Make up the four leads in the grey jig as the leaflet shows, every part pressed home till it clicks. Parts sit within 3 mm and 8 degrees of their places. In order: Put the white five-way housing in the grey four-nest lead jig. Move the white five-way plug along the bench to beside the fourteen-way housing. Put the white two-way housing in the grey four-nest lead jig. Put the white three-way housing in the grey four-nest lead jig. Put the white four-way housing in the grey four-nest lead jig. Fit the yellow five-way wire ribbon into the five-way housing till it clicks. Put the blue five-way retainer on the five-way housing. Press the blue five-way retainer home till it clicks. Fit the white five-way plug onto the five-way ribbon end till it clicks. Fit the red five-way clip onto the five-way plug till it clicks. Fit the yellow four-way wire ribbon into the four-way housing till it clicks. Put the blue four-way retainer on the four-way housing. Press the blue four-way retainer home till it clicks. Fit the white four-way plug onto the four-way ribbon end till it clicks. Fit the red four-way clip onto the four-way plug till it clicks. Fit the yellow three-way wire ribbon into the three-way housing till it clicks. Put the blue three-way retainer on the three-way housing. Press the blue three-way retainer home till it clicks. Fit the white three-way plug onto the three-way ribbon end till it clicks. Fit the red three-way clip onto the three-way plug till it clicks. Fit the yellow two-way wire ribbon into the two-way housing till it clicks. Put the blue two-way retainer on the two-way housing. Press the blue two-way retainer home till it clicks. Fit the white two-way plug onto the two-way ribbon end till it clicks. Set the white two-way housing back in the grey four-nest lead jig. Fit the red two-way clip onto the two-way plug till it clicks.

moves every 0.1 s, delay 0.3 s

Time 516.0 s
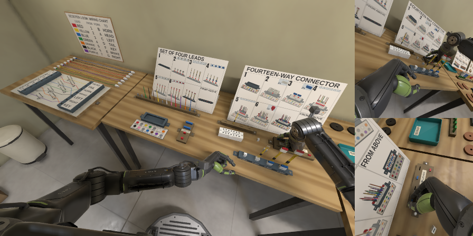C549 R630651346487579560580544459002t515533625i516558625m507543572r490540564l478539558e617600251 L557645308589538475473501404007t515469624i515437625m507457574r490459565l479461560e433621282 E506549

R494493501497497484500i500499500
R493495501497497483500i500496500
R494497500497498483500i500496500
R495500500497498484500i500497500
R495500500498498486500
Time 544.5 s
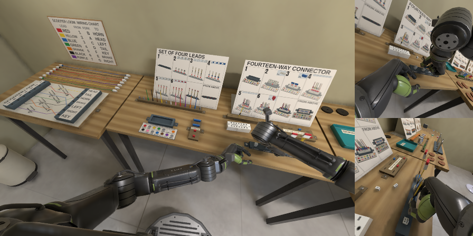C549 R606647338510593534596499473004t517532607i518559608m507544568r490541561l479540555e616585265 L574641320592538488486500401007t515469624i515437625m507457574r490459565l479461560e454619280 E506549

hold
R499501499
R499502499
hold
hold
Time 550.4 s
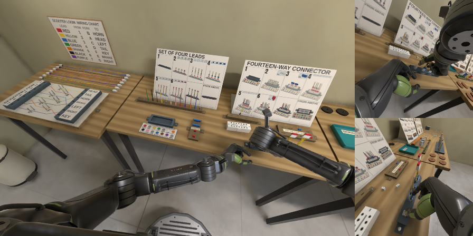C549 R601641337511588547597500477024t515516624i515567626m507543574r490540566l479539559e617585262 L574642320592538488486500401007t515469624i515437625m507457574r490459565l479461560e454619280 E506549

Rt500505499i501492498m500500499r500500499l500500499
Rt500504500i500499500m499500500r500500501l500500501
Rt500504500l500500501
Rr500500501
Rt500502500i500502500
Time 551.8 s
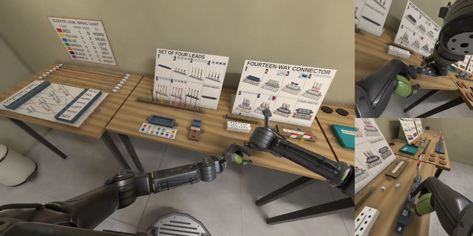C549 R601641337511588547597500477009t515530624i516564625m507544574r490540567l478539559e618584263 L574641320592538488486500401007t515469624i515437625m507457574r490459565l479461560e454619280 E506549

R501504499
R500506499
R500509499i499502501
R500510499i499503501
Ri499504501
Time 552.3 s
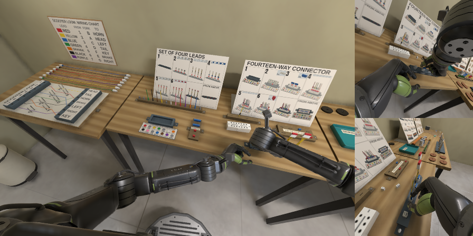C549 R603643337511587547597500477008t515530624i516562625m507544574r490540567l478539559e619585263 L575642320592538488486501401007t515469624i515437625m507457574r490459565l479461560e456620281 E506549

R500508499i498506502
R500508499i498507502
R499506500i498508503
R498502500i498510503
R496498500i497511503
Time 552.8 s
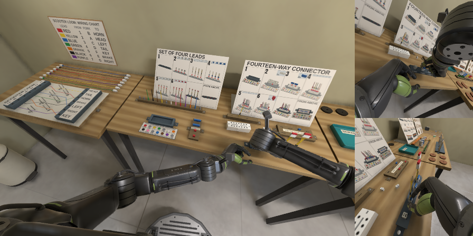C549 R605643337512587548597500476006t515530624i516559624m507544574r490540567l478539559e620585263 L576642321592538488486501401007t515469624i515437625m507457574r490459565l479461560e456620281 E506549

R495495499
R495494499i498507501
R497495499i500501499
Ri501496498
Ri501495499
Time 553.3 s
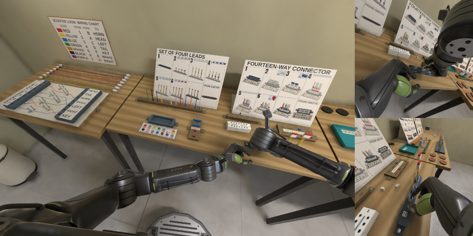C549 R603642337511588547597500477011t515530624i514568627m507544574r490540567l478539559e619585263 L576642321592538488486500401007t515469624i515437625m507457574r490459565l479461560e456620281 E506549

hold
Ri500498500
hold
hold
hold
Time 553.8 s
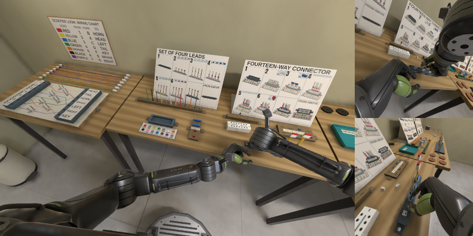C549 R601641336511588547597500477009t515530624i515565626m507544574r490540567l478539559e618584263 L574641320592538488486501401007t515469624i515437625m507457574r490459565l479461560e454619280 E506549

hold
hold
Lt500501501i500498501m500500501
Lt500510502i500487502m499499509
Lt500525502i502474502m498486534
Lt500535499i505466499m498458547
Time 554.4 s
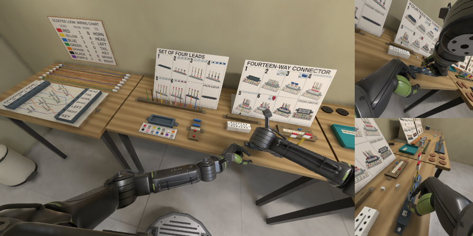C549 R601641336511588547597500477009t515530624i515564626m507544574r490540567l478539559e618584263 L574641320592538488486500401008t515469625i515437626m507457574r490459565l479461560e454619280 E506549

Lt500533496i506472497m500446538
Li506483496m502454516
Li504493498m502475502
Lm501489499
hold
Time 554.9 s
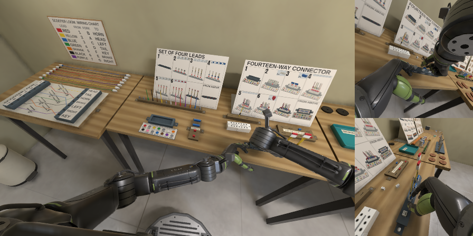C549 R601641336511588547597500477009t515530624i515564626m507544574r490540567l478539559e618584263 L574641320592538488486500401088t515507624i521398626m505411626r490459565l479461560e454619280 E506549

hold
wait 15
R497492492500499500500t500501500i500498500 L486498497500501499500t500496502i500503501m500502500
R496487486500497500500t500503499i500495499m499500499r500500499 L472497495500502498500t500482502i500512501m500512500
R496488488499491500500t500499500i500499500m499500500 L459496494500502498500t500483502i500512501
R497493493499486500500t500500501 L452493495499502498500t501489500i500510499m500512500e452495504
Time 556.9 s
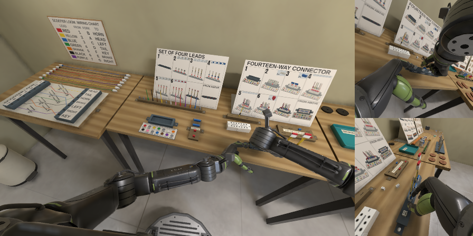C549 R601641336511588547597500477009t515530624i515564626m507544574r490540567l478539559e618584263 L574641320592538488486500401096t515513623i524395624m506394625r490459565l479461560e454619280 E506549

R497495495499483500500 L450490498499503497500i500509499m500512500e449490505
R497495496499481500500 L451487500499503496500t500499498i500511500m500512500e451489502
R497495496499481500500 L451484502499502496500t500490499i500512500m500512500e452487500
R497495496499481500500 L451483504499501496500t500488500i500512500m500512500e454484499
R496494497499481500500 L451484506500501496500t500488500i500512500m500512500
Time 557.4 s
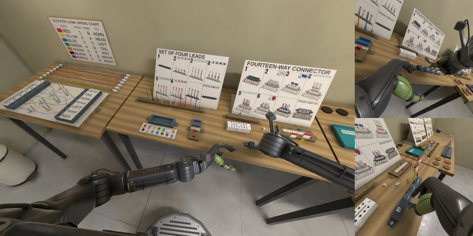C549 R601637332500588547600500500007t515531625i515562626m506544574r490540566l478539559e626578254 L552638318592534483482500402068t515496625i524413625m506413625r490459565l479461560e428618281 E506549

R495494498498481500500 L452488507499501495500t500489500i500512500m500512500
R495494498498481500500 L455497505499501495500t500490500i500512500m500512500
R495494499499481500500 L459507501499501495500t500490500i500506500m500506500
R495495499499481500500 L470512498499501496500t500490500i500505500m500505500
R495495498499481500500 L481511497500500497500t500498499i500503499m500503499
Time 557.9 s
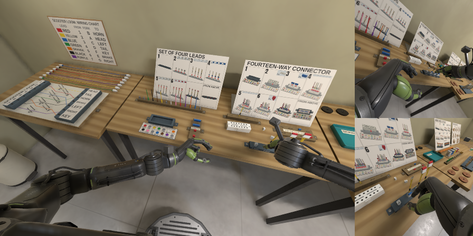C549 R598635330484590541594500535007t515531625i515563626m506544574r490540566l478539559e631570245 L526631321594527481481500402033t515480624i524432626m506432626r490459565l479461560e405609276 E506549

R495495499499481500500 L491506498t500494498i499506499m500506498r500500499l500499498
R494495500499482500500 Lt500499500i500501500m500501500r500500501l501500500
R494495500499482499500 Lt500492499i500503499m500503499r500500499l501500499
R494495499500481499500 Lt500499501i501497500m500498501r500500501l500500501
R493494499500481499500 Lt500499500i500500499m500501500
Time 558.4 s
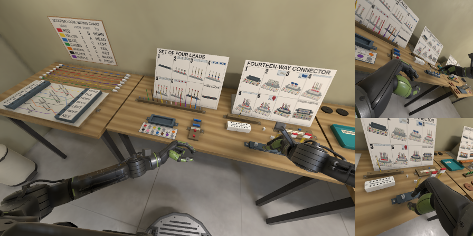C549 R596633330473591532577501564007t515531625i515563626m506544574r490540566l478539559e633565239 L514635320595522480480501402016t515471624i523440625m506440625r490459565l478461559e400610268 E506549

R493494500499481499500 L499499499t500502501i500497501m500497501l500500501
R493495500499481499500
R493495500500481499500
R493495500500481499500
R492495500499481499500
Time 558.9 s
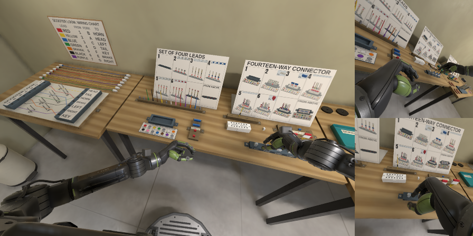C549 R592631330465592520550500586007t515531625i515563626m506544574r490540566l478539559e634561236 L514635320595522481480501402012t515467624i524440624m506440625r490459566l479461560e400610268 E506549

R492495500499481498500
R491495500500481498500e500496507
R491495500500481499500e500496507
R491494501500481499500e499502508
R491496500500480498500e499504508
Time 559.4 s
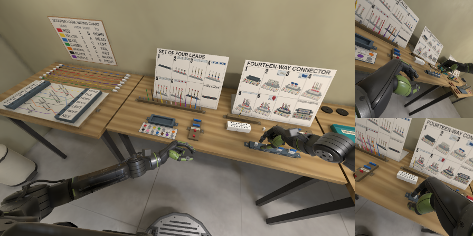C549 R589629330463593506517500599007t515531625i515563626m506544574r490540566l478539559e634560237 L514635320595522481480501402015t515468624i524438625m506438625r490459566l479461560e400610269 E506549

R491495500501480498500e498504511
R490494500501481499500e498503511
R490495500500481499500
R491495501501481498500
R491495501501481498500
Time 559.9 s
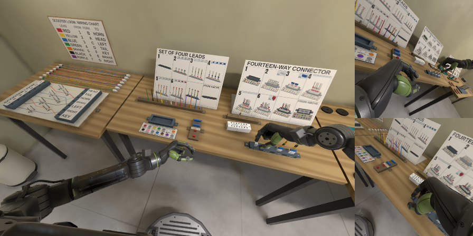C549 R584627330467594492477500597007t515531625i515563626m506544574r490540566l478539559e633561242 L514635320595522481480501402015t515468624i524438625m506438625r490459566l479461560e400610268 E506549

R490495501501481498500
R490495500501481498500
R491494500501481499500
R490495501501481499500
R490495501502481499500
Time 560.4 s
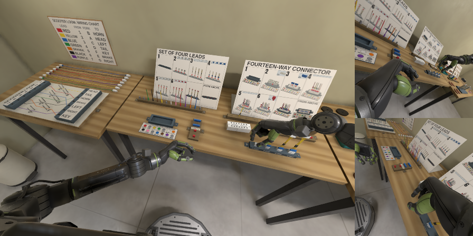C549 R580625330473595484448500585007t515531625i515563626m506544574r490540566l478539559e632563249 L514636320595522481480501402015t515468624i524438625m506438625r490459566l479461560e400610268 E506549

R490495501502481498500
R490495501501481498500
R490495501501481499500e491501521
R490495500502482499500
R490494501502482499500
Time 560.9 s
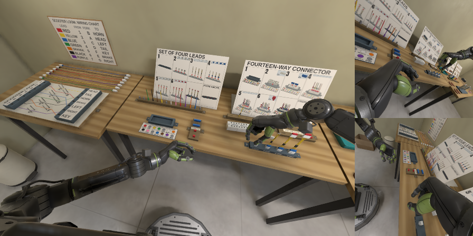C549 R574622330484596478418500558007t515531625i515563626m506544574r490540566l478539559e626566260 L513635320596522481480501402015t515468624i524438625m506438625r490459566l479461560e399610268 E506549

R490495501502481499500
R490495501502481499500
R489495500502481500500
R490495500502483500500
R494496500501490500500
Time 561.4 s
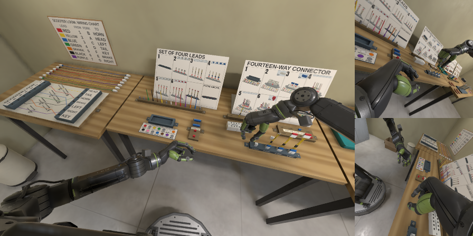C549 R569620331494597478403500526007t515531625i515563626m506544574r490540566l478539559e621567270 L513635320596522481480501402015t515468624i524438625m506438625r490459566l479461560e399610268 E506549

hold
R499499499500499500500
hold
hold
R496497500501493500500
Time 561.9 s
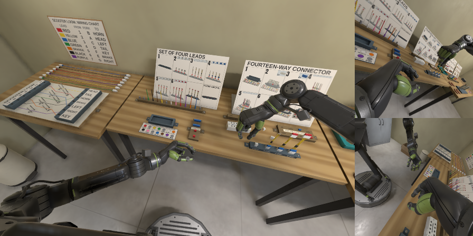C549 R566619331498598479400500506007t515531625i515563626m506544574r490540566l478539559e618568274 L513635320596522481480501402015t515468624i524438625m506438625r490459566l479461560e399610267 E506549

R491495501503485500500
R489494502503481500500e487496518
R490495501502481500500
R490495501502481500500
R490495501503481500500
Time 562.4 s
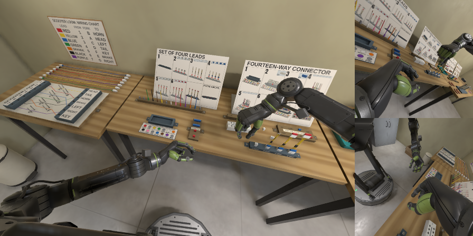C549 R565618332501598481400499494007t515531625i515563626m506544574r490540566l478539559e616568277 L513635320596522481480501402015t515468624i524438625m506438625r490459566l479461560e399610268 E506549

R490494502503481501500
R490494502502481501500
R491494502502482501500
R491494502502482501500
R492494503502482502500
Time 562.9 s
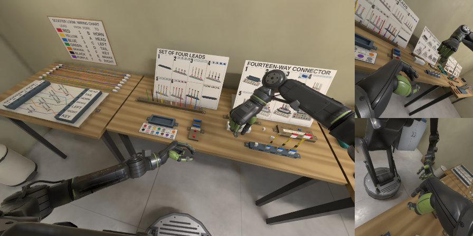C549 R560616333506599487409500459007t515531625i515563626m506544574r490540566l478539559e608567285 L513635320596522481480501402015t515468624i524438625m506438625r490459566l479461560e399610267 E506549

R494495504502484502500
R496496503502488501500
R499496502501491500500
hold
hold
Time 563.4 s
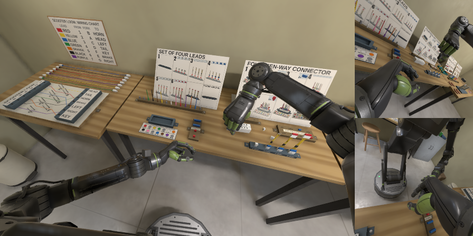C549 R556614336506600493427500431007t515531625i515563626m506544574r490540566l478539559e600566292 L513635320596522481480501402015t515468624i524438625m506438625r490459566l479461560e399610267 E506549

hold
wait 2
R500500499
Re500498500 L501499500
hold
L500499499
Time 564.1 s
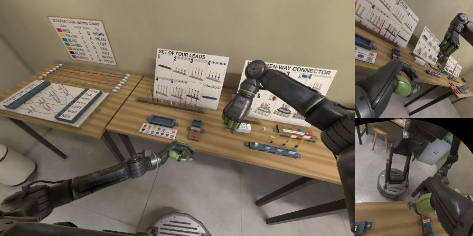C549 R555613337507600494433500426007t515531625i515563626m506544574r490540566l478539559e598565294 L513635320596522481480501402015t515468624i524438625m506438625r490459566l479461560e399610267 E506549

R500499499
hold
B501496501
B502487503
B503478505
B504469506
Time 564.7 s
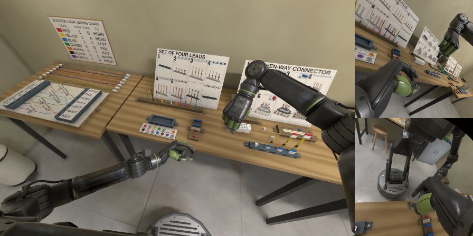C549 R556613337507600494433500426007t515531625i515563626m506544574r490540566l478539559e599564294 L513635320596522481480501402015t515468624i524438625m506438625r490459566l479461560e399610268 E506549

B505461507
B506454509
B507449511
B507444512
B508440512
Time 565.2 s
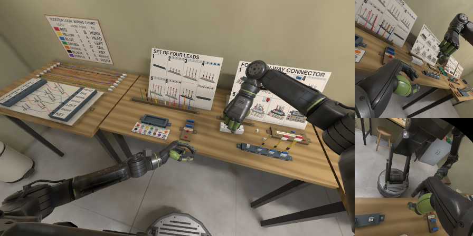C548 R565614335507600494434500425007t515531625i515563626m506544574r490540566l478539559e609566293 L523636318596522481481501402015t515468624i524438625m506438625r490459566l479461560e410611266 E506549

B509438513
B509437513
B508437513
B508439512
B508442512
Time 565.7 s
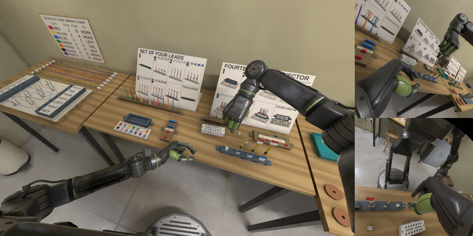C550 R559617336507600494434500425007t515531625i515563626m506544574r490540566l478539559e600568293 L517639319596522481481501402015t515468624i524438625m506438625r490459566l479461560e400614266 E506549

B508446511
B507452510
B506458509
B504466507
B503474506
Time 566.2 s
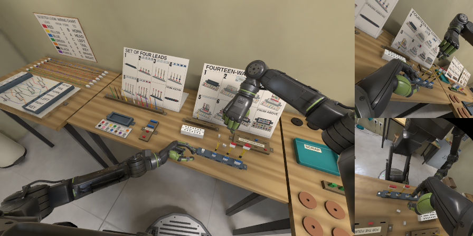C549 R559613337507600494433500426007t515531625i515563626m506544574r490540566l478539559e599564294 L516635320595523480480501402015t515468624i524438625m506438625r490459566l479461560e399609269 E506549

B502483504
B501491502
hold
hold
hold
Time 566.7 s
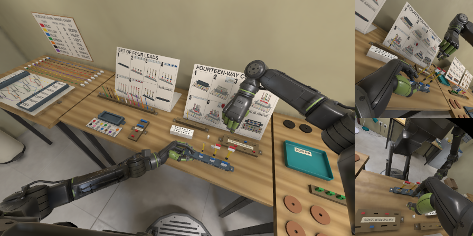C548 R555613337507600494432500427007t515531625i515563626m506544574r490540566l478539559e597564294 L512635321595523479479501402015t515468624i524438625m506438625r490459566l479461560e397610270 E506549

hold
hold
hold
hold
hold
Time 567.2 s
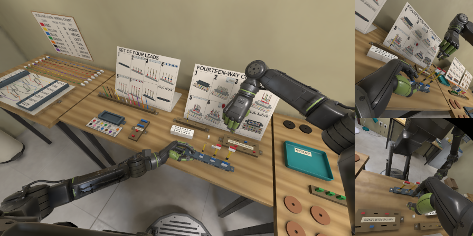C548 R555613337507600494432500427007t515531625i515563626m506544574r490540566l478539559e598564294 L513635321595522479479501402015t515468624i524438625m506438625r490459566l479461560e398610270 E506549

R494509500
R489520501
R483530501
R479535503
R477538503
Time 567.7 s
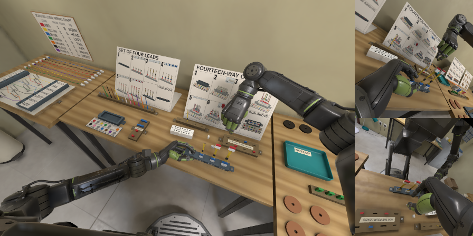C548 R554616337507600494432500427007t515531625i515563626m506544574r490540566l478539559e597565294 L512635321595522479479501402015t515468624i524438625m506438625r490459566l479461560e398610270 E506549

R477537503
R482535502e479514505
R488531500e483511504
R494524499
R499516499
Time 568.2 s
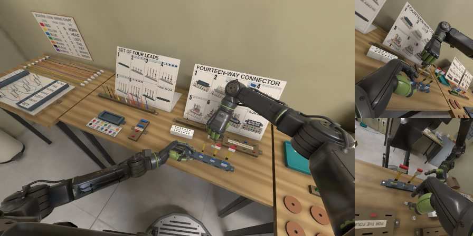C548 R542636339507600493432500427007t515531625i515563626m506544574r490540566l478539559e587575297 L513635321595522479479501402015t515468624i524438625m506438625r490459566l479461560e398610270 E506549

R501508499
hold
R500499499
hold
hold
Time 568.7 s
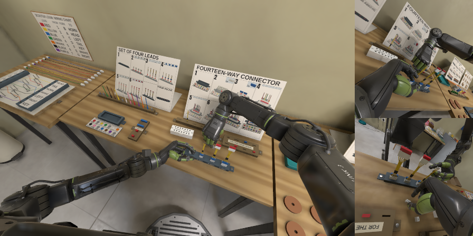C548 R540646339507600494432500427007t515531625i515563626m506544574r490540566l478539559e581580298 L513635321595522479479501402015t515468624i524438625m506438625r490459566l479461560e398610270 E506549

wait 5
R501498499
hold
hold
R500499499
hold
R500500499
R501504499501499500500
R502510499502499501500
R502512499
R501512498
R500507498
hold
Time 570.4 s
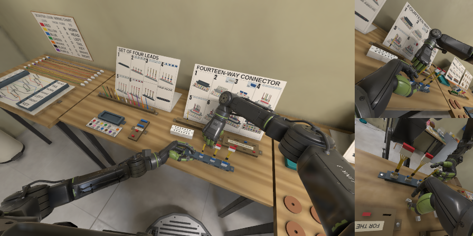C548 R540648340506600495433501426007t515531625i515563626m506544574r490540566l478539559e581580298 L513635321595522479479501402015t515468624i524438625m506438625r490459566l479461560e398610270 E506549

hold
Rt500507499i501495500
hold
Rt500506500i501494500
Rt500504500i500494500
Rt500500499i500498499
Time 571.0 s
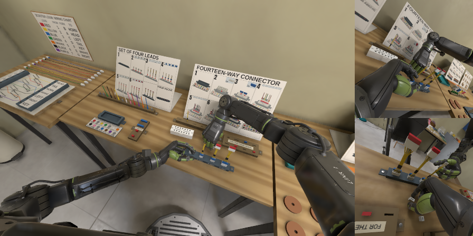C548 R541652339506600496433501426005t515532625i516562626m506544574r490540566l478539559e580582298 L513635321595522479479501402015t515468624i524438625m506438625r490459566l479461560e398610270 E506549

Rt500505498i500495498m500500498r500500499l500500499
Rt501507497i501493497m501500497r500500497l501500497
Rt501508498
R500499499m500500497r500500497l501501497
Rm500500497r500500497
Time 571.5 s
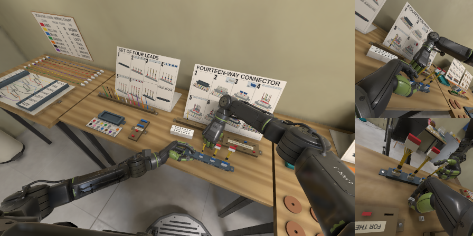C548 R541652339506600496433501426000t515537624i516557625m506544574r490540565l478539559e580582298 L513635321595522479479501402015t515468624i524438625m506438625r490459566l479461560e398610270 E506549

Rm500500497l500500498
R500498499m500500497r500500497l500500498
R500494499500502500500
R500489499500504500500m500500497r500501498l500501498
R500488499500509500500
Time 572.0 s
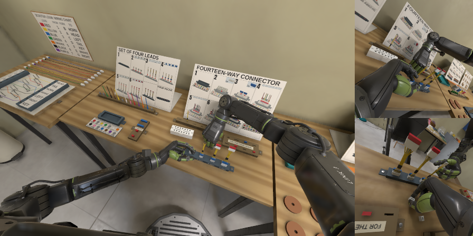C548 R541652340506600496433501426000t515538624i516556625m506544569r490540561l479540555e580582298 L513635321595522479479501402015t515468624i524438625m506438625r490459566l479461560e398610270 E506549

R500488500500515501500
R500489499500518501500m500500498r500501499l500501500
R499488499499518500500
R498488499499518500500e517496492
R498488499500519501500e519496491
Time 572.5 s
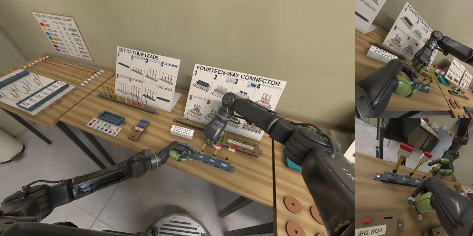C548 R540647340505600495423500436000t515538624i516556625m507544566r490541558l479541552e585581296 L513635321595522479479501402015t515468624i524438625m506438625r490459566l479461560e398610270 E506549

R499489499500519501500
R499489499500518501500
R498489499500518500500
R498488499500518500500
R498488499500519501500
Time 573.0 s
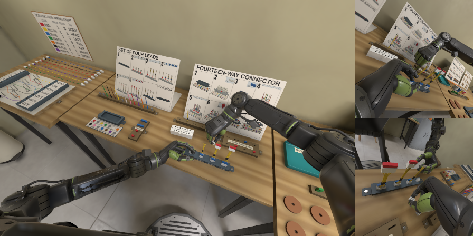C548 R539641340502600493406499467000t515538624i516556625m507544564r490541558l478541552e595580290 L513635321595522479479501402015t515468624i524438625m506438625r490459566l479461560e398610270 E506549

R498488499500519501500
R497489498500518500500
R497489498500518500500e513492491
R498489498500518501500
R497488499500519501500
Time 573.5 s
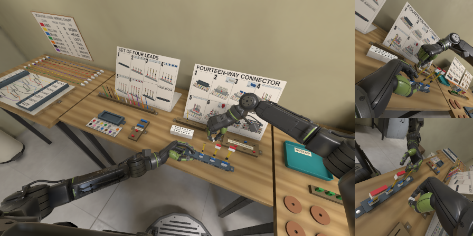C548 R538635340498600492400498501000t515538624i516556625m507544564r490541558l478541552e604579284 L512635321595522479479501402015t515468624i524438625m506438625r490459566l479461560e398610270 E506549

R497489498500519500500
R497489498500518500500
R497489497500518500500
R496489497500519500500
R496489497500519501500
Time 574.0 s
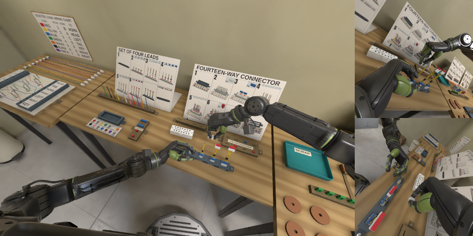C548 R537629339495600493408498539000t515538624i516556625m507544564r490541558l478541552e611574278 L512635321595522479479501402015t515468624i524438625m506438625r490459566l479461560e398610270 E506549

R495490496500519501500
R495490495500519500500
R495490495501518500500 L500498501
R495491494501518500500 L502495508499501497500
R495492493500519500500 L505492516499503493500
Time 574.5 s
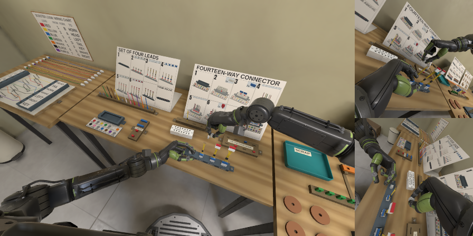C548 R535624338492600495424497565000t515538624i516556625m507544564r490541558l478541552e614572275 L512635321595522479479501402015t515468624i524438625m506438625r490459566l479461560e398610270 E506549

R495492493500519500500 L508489523498504490500
R494492493500519500500 L511487526498504489500
R494493492500519500500 L515491514498503493500
R494493491500519500500e492504508 L518496499499502497500
R494493491501518500500e491503510 L518499492
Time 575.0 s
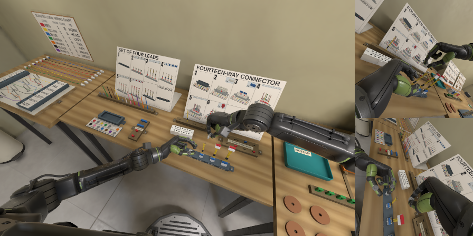C548 R532620336490600499451496587000t515538624i516556625m507544564r490541558l478541552e615573275 L515632327596513475475501403015t515468624i524438625m506438625r490459566l479461560e402610275 E506549

R494493491501518500500 L515499492
R495493491500519499500 L508499495
R494492492500519499500 L502499498
R494492493501518499500
R494493493501518499500
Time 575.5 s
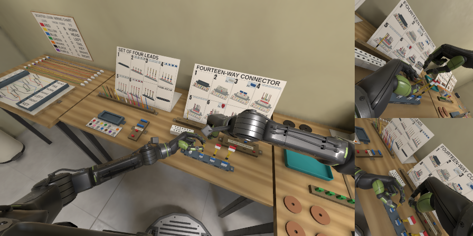C548 R529616331490599503485495599000t515538624i516556625m507544564r490541558l478541552e610576278 L524629329596506472472501404014t515468624i524438625m506438625r490459566l479461560e409612279 E506549

R494493492501518500500
R494493491501518500500
R495497493501517499500e477506514
R496503495500515499500e481500513
R498509497500510499500e490495509
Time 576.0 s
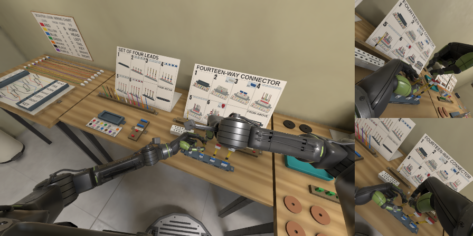C548 R526612327492599508523494597000t515538624i516556625m507544564r490541558l478541552e598581288 L524629329596506472472501404014t515468624i524438625m506438625r490459566l479461560e410613279 E506549

R500511498500505499500e497499503
R501507499e499501500
hold
hold
hold
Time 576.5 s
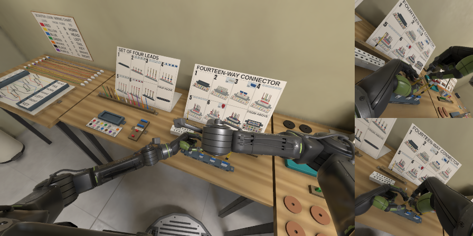C548 R525615326495599510542493591000t515538624i516556625m507544564r490541558l478541552e593581292 L524630329596506472472501404014t515468624i524438625m506438625r490459566l479461560e410613279 E506549

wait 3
R500501500499501501500t500507498r499501499 Lt500495500i500505500m500505500
R501503502
Lt500495500i500505500m500505500
Lt500495500i500505500m500505500
Li500505500m500505500
